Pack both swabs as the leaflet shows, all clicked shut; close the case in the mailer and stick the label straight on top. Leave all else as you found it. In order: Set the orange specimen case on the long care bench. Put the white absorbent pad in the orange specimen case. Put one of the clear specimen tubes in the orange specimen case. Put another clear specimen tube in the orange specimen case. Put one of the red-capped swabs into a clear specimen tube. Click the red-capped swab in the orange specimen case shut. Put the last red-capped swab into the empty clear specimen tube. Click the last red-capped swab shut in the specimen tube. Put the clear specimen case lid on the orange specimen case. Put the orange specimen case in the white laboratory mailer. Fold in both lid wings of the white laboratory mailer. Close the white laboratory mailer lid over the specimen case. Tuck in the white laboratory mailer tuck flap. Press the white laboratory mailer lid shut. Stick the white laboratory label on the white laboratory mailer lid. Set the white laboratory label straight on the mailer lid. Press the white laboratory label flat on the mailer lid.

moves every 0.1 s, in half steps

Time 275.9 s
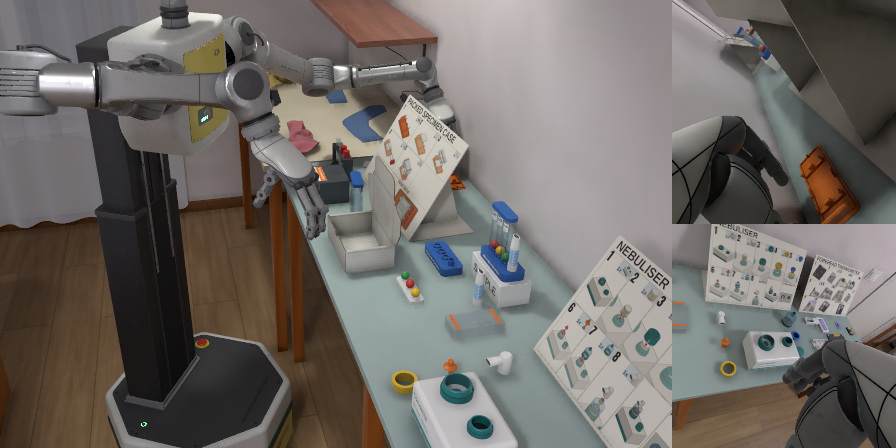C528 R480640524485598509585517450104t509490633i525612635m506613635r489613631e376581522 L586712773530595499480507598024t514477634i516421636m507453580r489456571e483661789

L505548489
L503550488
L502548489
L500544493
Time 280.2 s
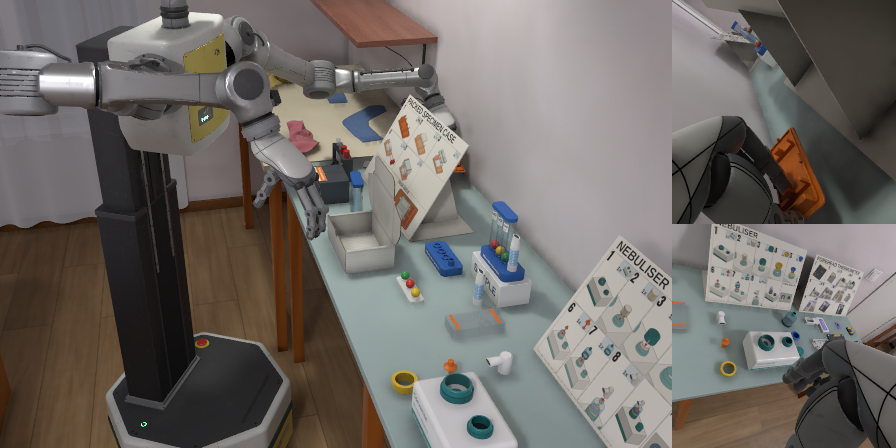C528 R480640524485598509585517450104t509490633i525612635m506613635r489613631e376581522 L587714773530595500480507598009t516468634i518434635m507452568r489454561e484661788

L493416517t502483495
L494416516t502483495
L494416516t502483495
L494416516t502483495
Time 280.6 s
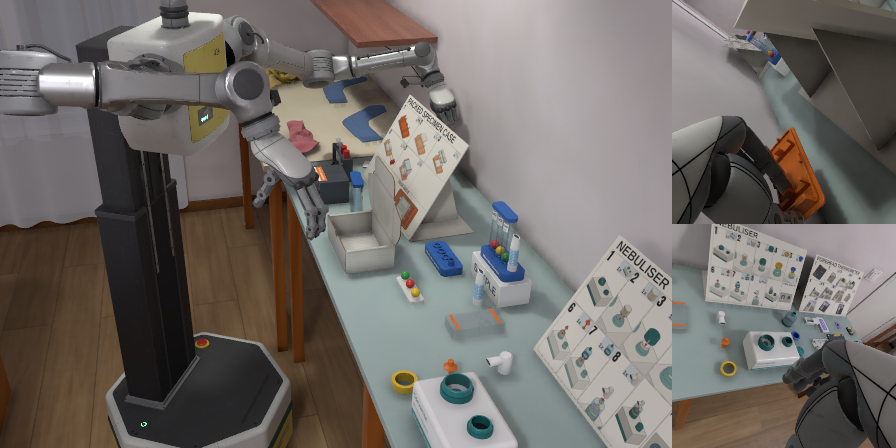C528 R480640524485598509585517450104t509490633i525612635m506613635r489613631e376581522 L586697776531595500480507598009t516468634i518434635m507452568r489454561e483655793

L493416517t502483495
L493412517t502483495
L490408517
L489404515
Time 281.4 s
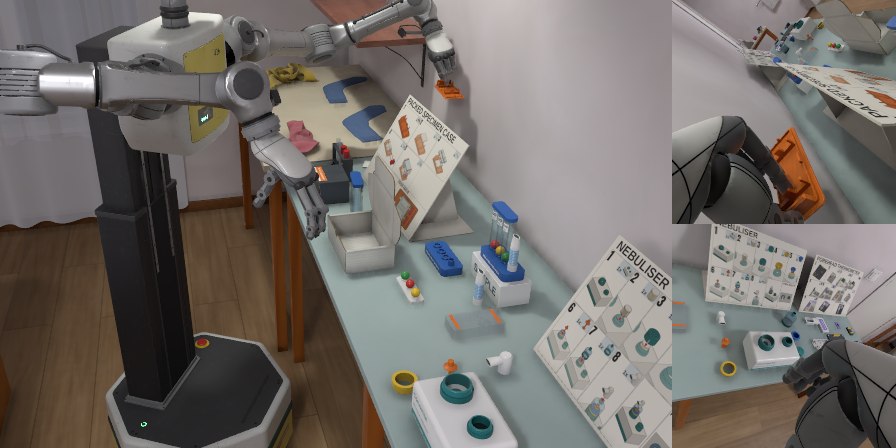C528 R480640524485598509585517450104t509490633i525612635m506613635r489613631e376581522 L582659783531595500480507598009t516468634i518434635m507452568r489454561e483637800

L476430490500512500500
L466458470500522503500
L458478452498530501500
L454494440500536500500e500504500
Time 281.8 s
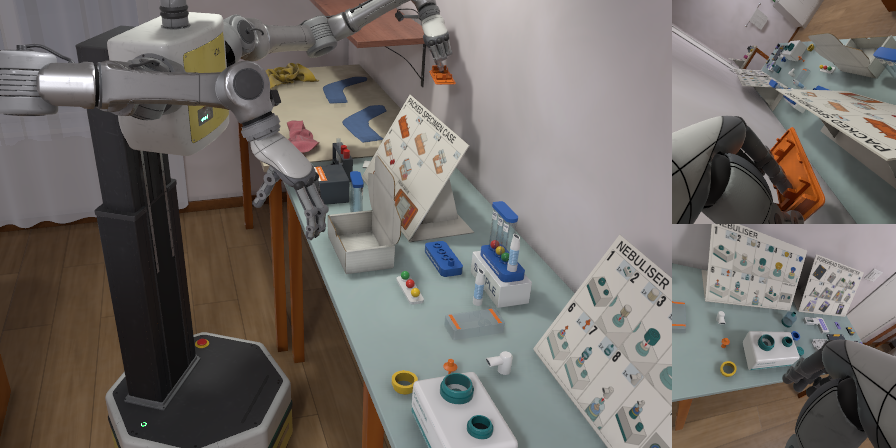C528 R480640524485598509585517450104t509490633i525612635m506613635r489613631e376581522 L576649777530595495494507600009t516468634i518434635m507452568r489454561e483633802

L452500436500538500500e499508498
L450502435498540501500e505510494
L450502435498540501500
L451504432500540503500
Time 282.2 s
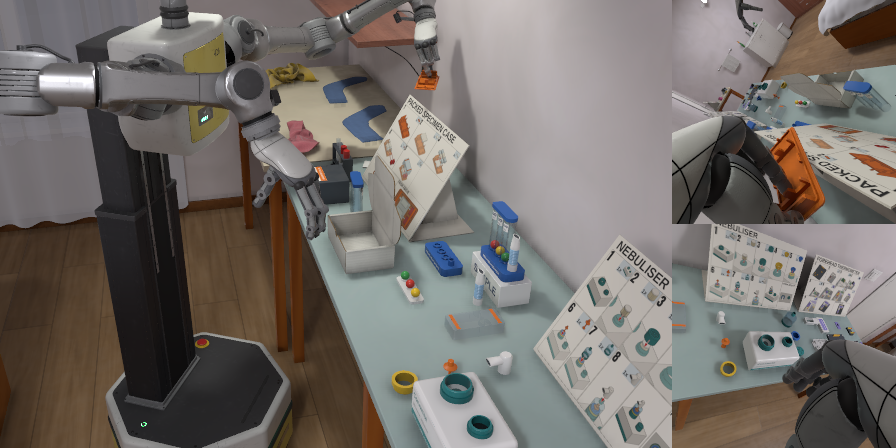C528 R480640524485598509585517450104t509490633i525612635m506613635r489613631e376581522 L567649764528595488521506597009t516468634i518434635m507452568r489454561e482635802

L451504432500540503500
L452504433498540501500e511492495
L452504433498538501500e509482499
L453500435498538501500e510478497
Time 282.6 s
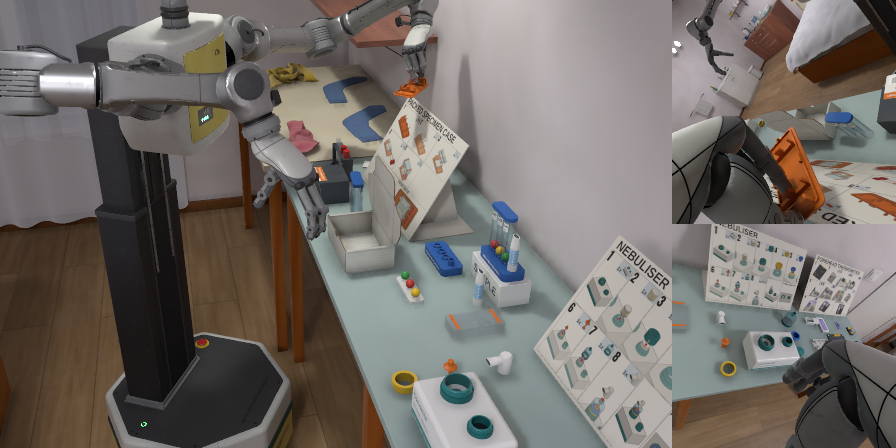C528 R480640524485598509585517450104t509490633i525612635m506613635r489613631e376581522 L557650749523595481547506588009t516468634i518434635m507452568r489454561e483634801

L452500436498540501500e517486490
L456502438498540501500e524488485
L458502442498540501500e524484485
L461500446498540501500e527480483
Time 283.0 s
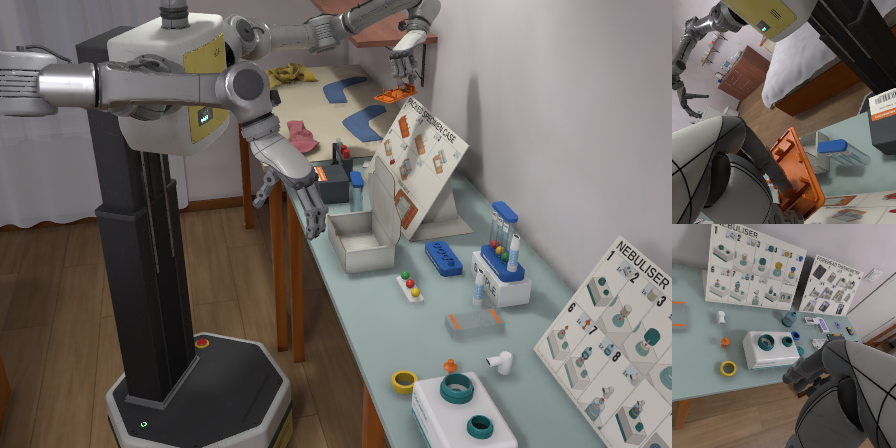C528 R480640524485598509585517450104t509490633i525612635m506613635r489613631e376582522 L549650738518595476568506573009t516468634i518434635m507452568r489454561e487630799

L464496450498538501500e529482479
L464498450498538501500e531486475
L464498450498538501500e533482474
L464498450498540501500e533480474
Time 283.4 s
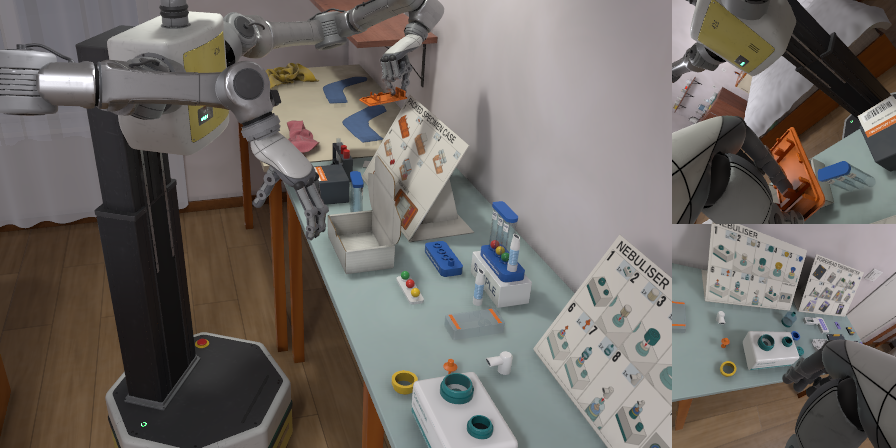C528 R480640524485598509585517450104t509490633i525612635m506613635r489613631e376581522 L541650725509595472587506549009t516468634i518434635m507452568r489454561e492626795

L465496451500538500500e535482470
L465496451500538500500e535484467
L465496451498538501500e538482463
L465496451498538501500e538482460
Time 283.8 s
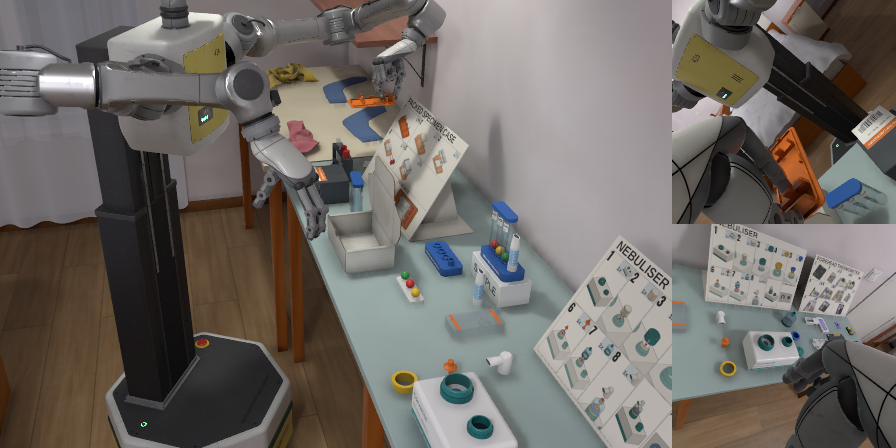C528 R480640524485598509585517450104t509490633i525612635m506613635r489613631e376581522 L533650715501595470597506523009t516468634i518434635m507452568r489454561e499622790

L465496451500538500500e538480458
L463498452500538500500e537484456
L462498451500538500500e536480457
L465496451500538500500t504482495i501515495e537468451
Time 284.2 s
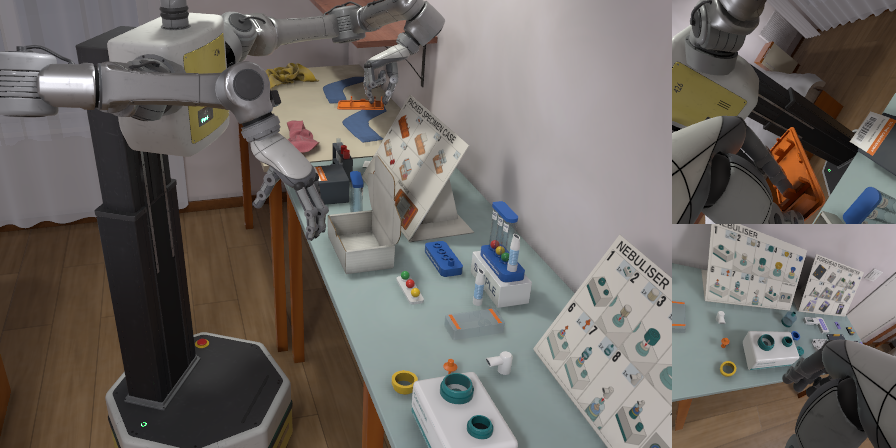C528 R480640524485598509585517450104t509490633i525612635m506613635r489613631e376582522 L526650704492596472600506495009t516468634i518434635m507452568r489454561e506618782

Re506498498 L465496451498538501500e536474447
L465496451498538501500e536476447
L464498450500538500500e536472440
L467496450500538500500e535458435
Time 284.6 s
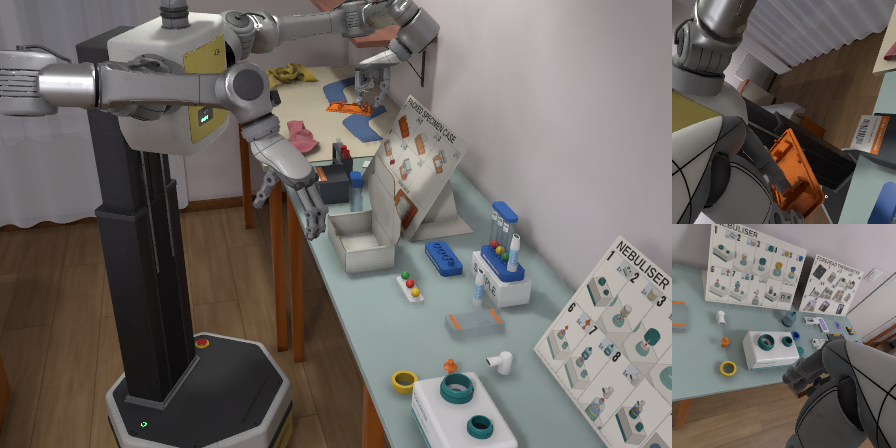C528 R480640524485598509585517450104t509490633i525612635m506613635r489613631e376581522 L520649695485595474595507471009t516467634i517434636m507452568r489454561e514611771

L465496451500538500500e530460436
L465496451500538500500e530468429
L463496452500538500500e525468432
L464498454498536501500e523468429
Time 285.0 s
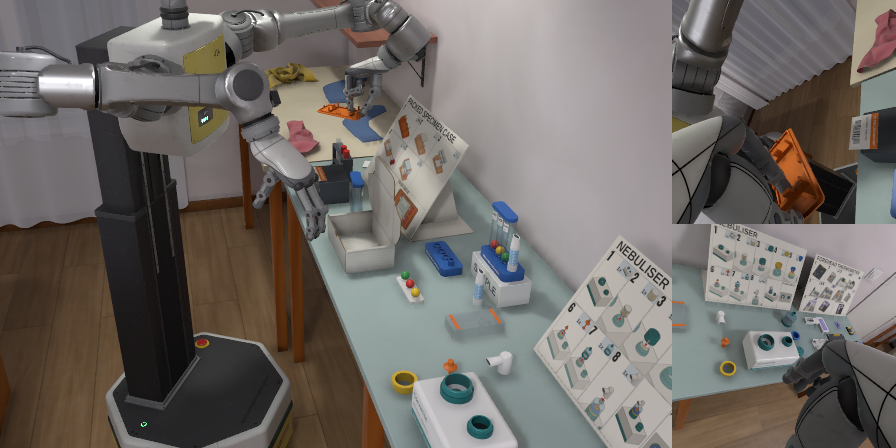C528 R480640524485598509585517450104t509490633i525612635m506613635r489613631e376582522 L512649683478596481582507443009t516467634i517434636m507452568r489454561e520604757

L468496456498532501500e518466433
L475498469500524500500e511472447
L484498482499516498500e508484463
L493498493497508500500e503490483
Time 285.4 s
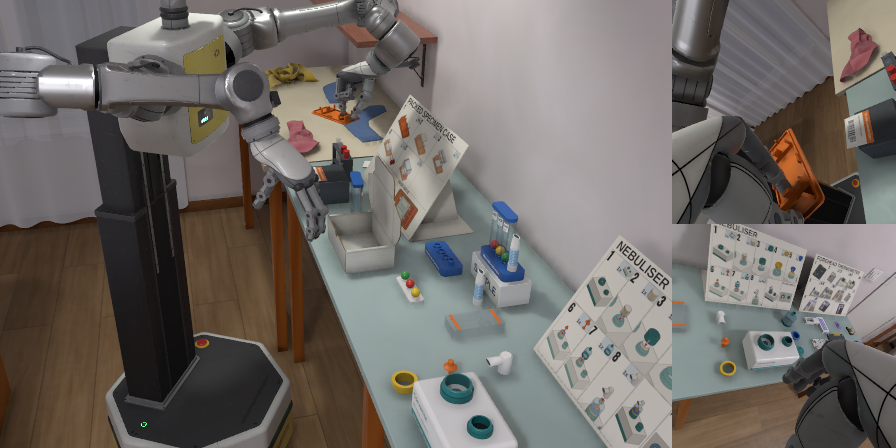C528 R480640524485598509585517450104t509490633i525612635m506613635r489613631e376581522 L507649675475596485570507428009t516467634i517434636m507452568r489454561e523598746

L496498501e501496492
L498498504500500500500e502504496
Le502506496
hold
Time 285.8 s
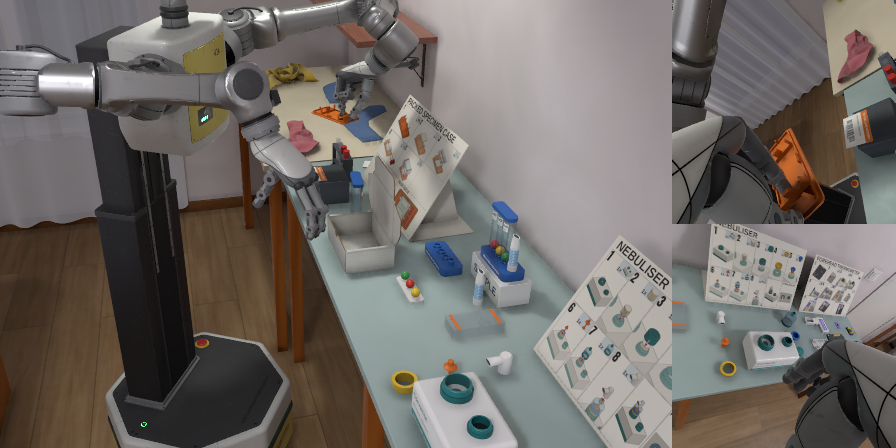C528 R480640524485598509585517450104t509490633i525612635m506613635r489613631e376581522 L507649675474596485569507428009t516467634i517434636m507452568r489454561e523597746

hold
hold
hold
L499498506
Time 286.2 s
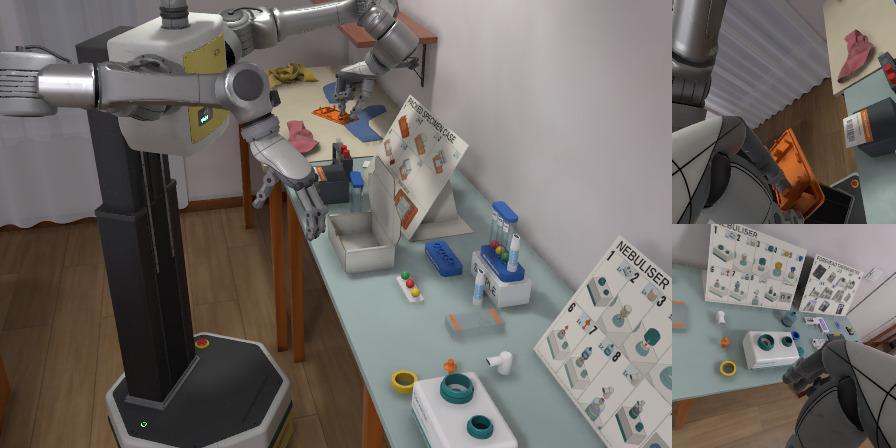C528 R480640524485598509585517450104t509490633i525612635m506613635r489613631e376581522 L507649675474596485569507428009t516467634i517434636m507452568r489454561e523597746

hold
hold
hold
B501498500
B504493499
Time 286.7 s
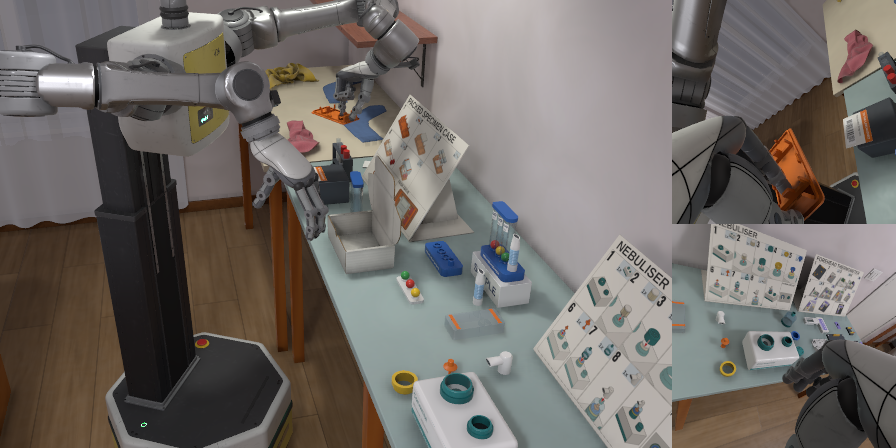C528 R480640524485598509585517450104t509490633i525612635m506613635r489613631e376581522 L507649675474595485569507428009t516467634i517434636m507452568r489454561e523597746

B509485498
B515476498
B520468497
B524460496
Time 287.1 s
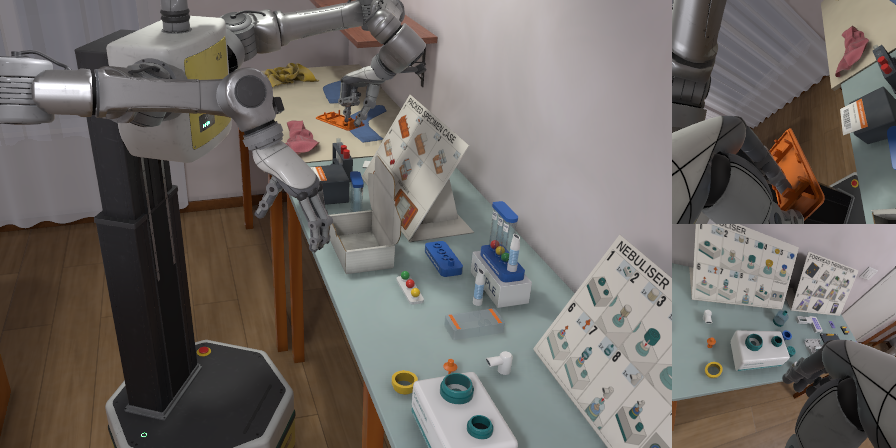C528 R482640514485599509584517449104t509490633i525612635m506613635r489613631e379581511 L510649665474595485568507427009t516467634i517434636m507452568r489454561e526597734

B527454496
B531449495
B533444494
B535441494
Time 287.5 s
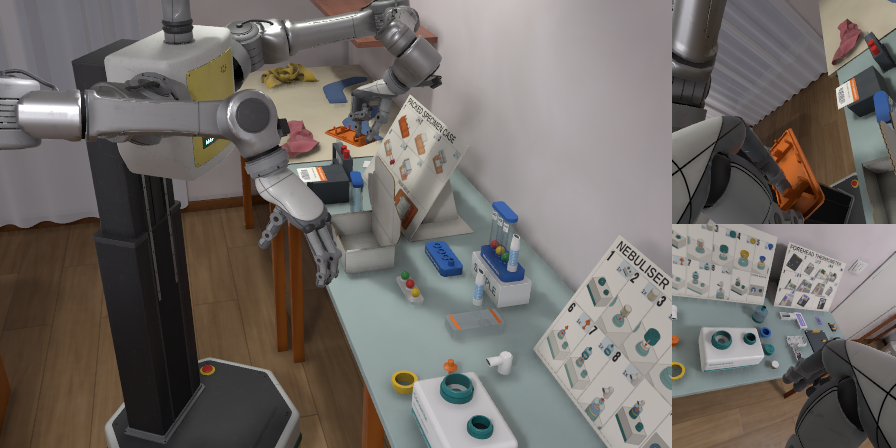C528 R487640485485598509584517448104t509490633i525612635m506613635r489613631e382581488 L517649636474595485567507426009t516467634i517434636m507452568r489454561e533597709

L498500501 B536439495
B537438494
B537438494
B536440494
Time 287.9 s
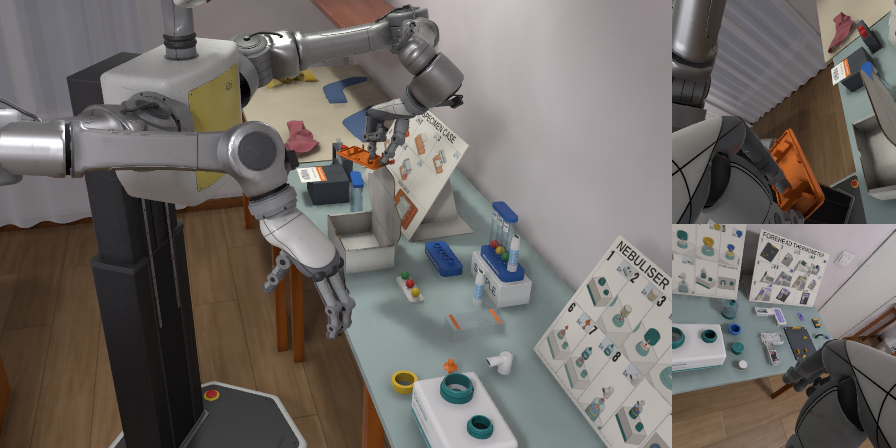C528 R491640454486598510583517447104t509490633i525612635m506613635r489613631e387581460 L524649604474596486566507425009t516467634i517434636m507452568r489454561e542597678

B534443494
B531448495
B529453496
B525458496
